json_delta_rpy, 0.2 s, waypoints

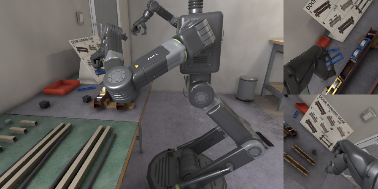R 348 -401 1106, -1 0 -100, 98 17 0, 19, tips 17 23 106, 17 70 108, 6 43 74, -10 40 66, -22 39 59. L 462 75 964, 0 -1 -100, -90 43 -1, 11, tips 17 -29 107, 18 -64 108, 6 -45 64, -10 -42 58, -22 -42 52. Base. Camera 125 901 1196, 15 -91 -38, -99 -15 -3

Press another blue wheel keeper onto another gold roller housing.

{"right": {"position": {"x": 0.4, "y": -0.1, "z": -0.2}, "rotation": {"roll": 0.1, "pitch": 0.1, "yaw": -0.3}, "grip": 0.21, "thumb": {"thumb_x": 0.0, "thumb_y": 0.1, "thumb_z": -0.1}, "index": {"index_x": -0.2, "index_y": 0.0, "index_z": -0.1}, "middle": {"middle_x": 0.0, "middle_y": 0.0, "middle_z": -0.3}, "ring": {"ring_x": -0.1, "ring_y": -0.1, "ring_z": -0.8}, "little": {"little_x": 0.8, "little_y": -0.1, "little_z": -1.6}}, "left": {"position": {"x": -29.3, "y": 62.4, "z": -11.3}, "rotation": {"roll": 0.4, "pitch": 0.2, "yaw": 17.5}, "grip": 0.00, "thumb": {"thumb_x": -0.1, "thumb_y": -2.5, "thumb_z": -1.2}, "index": {"index_x": -0.2, "index_y": 3.3, "index_z": -1.9}, "middle": {"middle_x": 0.0, "middle_y": -0.1, "middle_z": 0.0}, "ring": {"ring_x": -0.1, "ring_y": -0.1, "ring_z": -0.1}, "little": {"little_x": 0.6, "little_y": 0.8, "little_z": 0.5}}}
